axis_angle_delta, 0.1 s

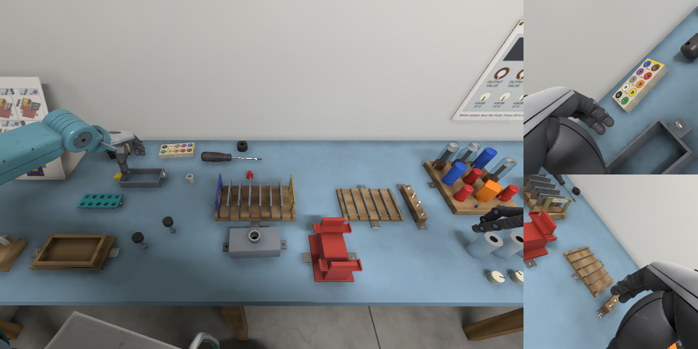R 384 -335 194, 0 -1 -100, 87 50 0, 96, tips 15 -12 123, 21 106 124, 4 106 125. L 501 509 78, -1 0 -100, -97 -24 1, 79, tips 15 0 124, 21 -94 125, 4 -94 125. Base. Head 15 48. Camera 121 21 577, 65 17 -74, 26 -97 0

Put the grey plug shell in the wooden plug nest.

right position: 0.0 0.0 0.0
left position: 0.0 0.0 -1.2; rotation: 0.07 -0.44 0.90 1.2; gripper: 8.0; thumb: 0.0 0.1 0.0; index: 0.0 0.0 0.0; middle: 0.0 0.0 0.0
base: 0.0 0.0 0.0
